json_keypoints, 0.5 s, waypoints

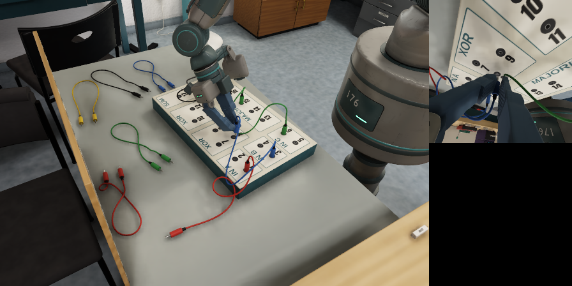R 521 -61 838, -32 39 -86, -83 -56 5, 9. Base. Camera 822 519 1402, -28 -66 -70, -93 37 3
{"arm": {"points": [558.8, -108.6, 941.8, 533.0, -53.0, 837.6, 508.6, -69.5, 839.0]}, "base": [0.0, 0.0, 0.000]}

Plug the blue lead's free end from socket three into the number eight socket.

{"arm": {"points": [558.8, -108.8, 941.9, 529.1, -55.9, 837.9, 512.6, -67.1, 838.8]}, "base": [0.1, 0.1, 0.000]}
